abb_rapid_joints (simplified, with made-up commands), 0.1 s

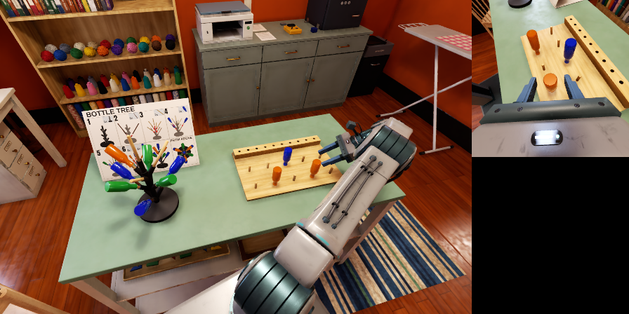R joints 75 70 13 53 26 90 -133, 381 -495 130, 41 65 -64, 85 -53 0, 56. Torso joints 554. Base. Head -28 46. Camera -22 112 788, 62 -33 -71, -47 -88 -1
MoveAbsJ [75.0,69.8,13.4,53.3,26.1,89.7,-132.6], v10, fine, tool0;
g_MoveTo 55.6;
Set_torso [554.0];
Set_base [0.0,0.0,0.0];
Set_head [-28.2,46.0];

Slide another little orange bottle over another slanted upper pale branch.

MoveAbsJ [75.0,69.9,13.4,54.0,26.1,88.9,-132.9], v30, fine, tool0;
Set_base [0.1,-0.1,0.0];
